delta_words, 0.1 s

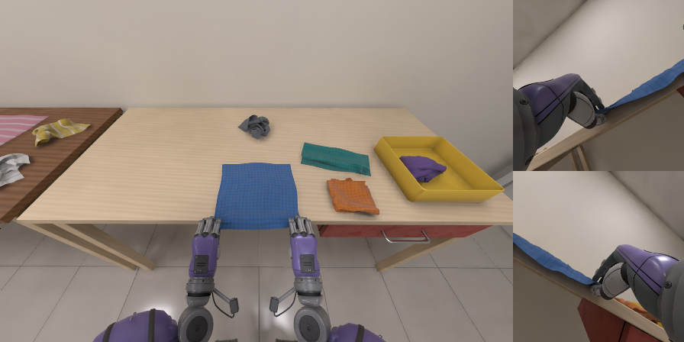R 107 482 222, 0 42 91, 0 -91 42, 8, tips 15 35 124, 21 57 126, 4 58 125, -13 58 122. L -116 484 221, 0 43 90, 0 90 -43, 8, tips 16 -35 124, 21 -58 125, 4 -58 125, -13 -57 122. Base. Head 0 48. Camera 1291, 0 74 67, 100 0 0

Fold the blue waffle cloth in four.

R up 1 near 1 tipaway 0 close 4t500504499i500497499m500500500r500494500 L up 1 close 4t500496499i500502499m500501499r500505500 B500500500
